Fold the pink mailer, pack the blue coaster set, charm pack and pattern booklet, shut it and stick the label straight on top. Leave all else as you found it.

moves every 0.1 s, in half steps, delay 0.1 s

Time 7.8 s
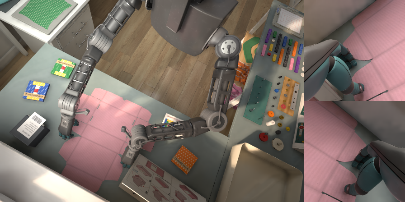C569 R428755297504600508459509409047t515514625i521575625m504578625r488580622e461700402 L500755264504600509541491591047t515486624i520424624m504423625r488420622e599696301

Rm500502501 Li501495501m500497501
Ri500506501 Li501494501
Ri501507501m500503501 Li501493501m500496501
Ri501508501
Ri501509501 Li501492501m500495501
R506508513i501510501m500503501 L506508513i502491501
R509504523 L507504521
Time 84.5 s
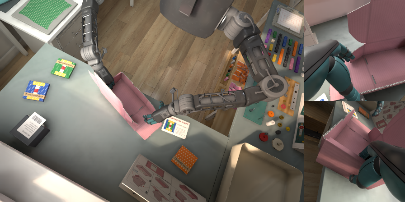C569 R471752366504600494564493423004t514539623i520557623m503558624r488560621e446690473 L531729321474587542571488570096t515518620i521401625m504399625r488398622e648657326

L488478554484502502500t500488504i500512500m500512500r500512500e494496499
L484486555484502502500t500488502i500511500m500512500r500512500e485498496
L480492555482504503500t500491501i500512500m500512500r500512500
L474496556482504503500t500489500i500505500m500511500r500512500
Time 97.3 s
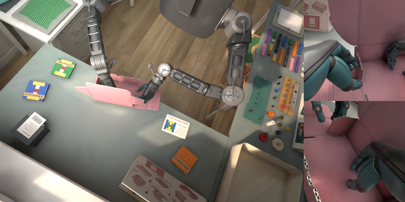C569 R477755353500600501546501411025t516527624i521566625m504568625r488569621e449694461 L511746349443582507514501599030t515476624i521430626m504430626r488430622e621689329

Rt499500501 L458502486492502501500
Rt499502500i500500501 L467504480490502501500
Rt499505499i499499500m500499500 L475504479490502501500
Rt499506499i499498500 L483504480490502501500
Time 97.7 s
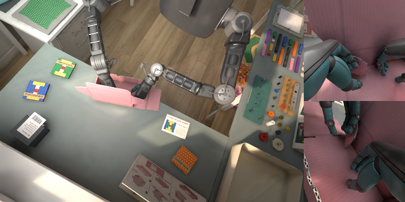C569 R477755353500600501546501411025t516527623i521566624m504568625r487569621e449694461 L501746346442582502515508598029t515475624i521432625m504431625r488430622e613690331

Rt499505499i500499500 L488502486492502501500
Rt499504500 L495502493496502501500
Rt500502500 L502500500
Rt500500501i501500500 L512498510502502500500m501497500e507492495
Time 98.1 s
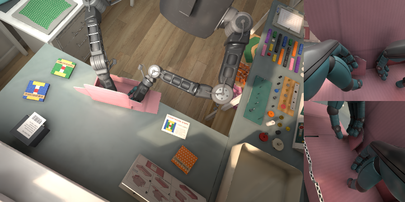C569 R476755353500600500545500411023t516529623i520567624m504568625r487570621e449694461 L499747343442581498516514598028t515475624i521432625m504432625r488430622e611691331

Rt500499501 L527498516506502499500e519492493
Rt499498501i501500501m500501501 L552500513508502499500e545494492
Rt499497501i500500501 L578504507i500499501m499500500e567492490
Rt499496501 L594504507506500499500e583486490
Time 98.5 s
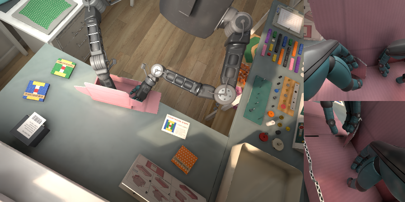C569 R476755353500600500545500411023t516530623i521568624m504568625r487570621e449694461 L504746345442581501516511598030t515475624i521432625m505430625r488430622e616690330

Ri500502501 L590504507508500499500m500501500
L553502507
L519502505
hold
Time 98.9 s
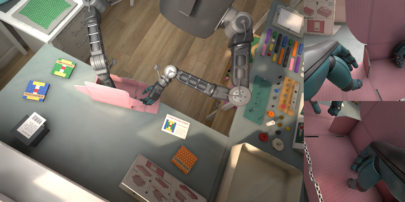C569 R476755352500600500545500411023t515529623i520566625m504568625r487570621e449694461 L521746346442581504517507598030t515475624i521431626m504430625r488430622e631687329

hold
Rt499496501
hold
L503504504
hold
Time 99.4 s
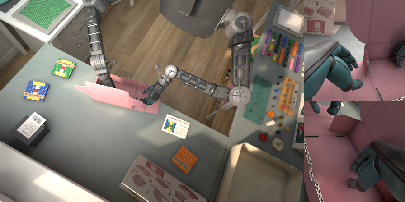C569 R476755353500600500545500411023t516529623i520566625m504568625r487570621e449694461 L521746346442581504517507598030t515475624i521431626m504430625r488430622e631687329

hold
L509502507
L542506524502500498500
L573510544506500497500e551500507
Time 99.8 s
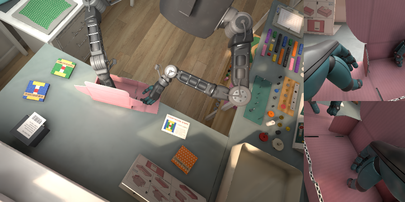C569 R476755353500600500545500411023t516529623i520566625m504568625r487570621e449694461 L521747347442581504517507598030t515475624i521431626m504430625r488430622e632688329

L570510569506500499500e538510511
L542508583506500499500e506522511
L501506577506500499500e469530508
L471504553506500499500e448528505
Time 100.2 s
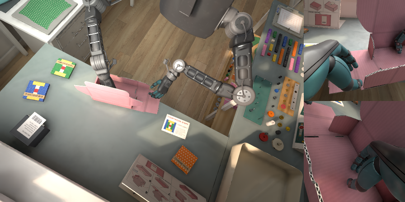C569 R476755352500600500545500411023t516529623i520566625m504568625r487570621e449694461 L533748360443582507517503599030t515475624i521431626m504430625r488430622e638690331

L462500516e458512500
L467498480e479494495
L471496456e495484491
L472494447502500500500e499480490
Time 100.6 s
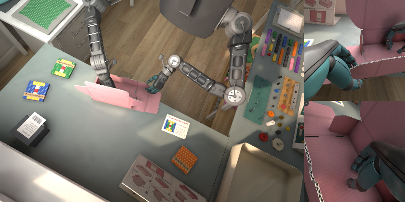C569 R476755353500600500545500411023t516529623i520566625m504568625r487570621e449694461 L526748364443582509517501599030t515475624i521431626m504431625r488430622e630693331

L463492453e486484490
L453490464e469488492
L445492484506500499500
L445494498514500498500
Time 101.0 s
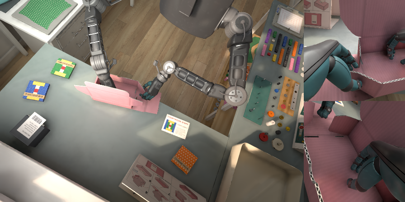C569 R476755352500600500545500411023t516529623i520566625m504568625r487570621e449694461 L518747353444582510517500599031t513477624i521431626m504431625r488430622e627690330

L449498509518500497500t503498500i500499500
L454500517518500497500t507499500
L462500528518500497500i500497500e460502504
L473502534518500497500t504500500i500499500
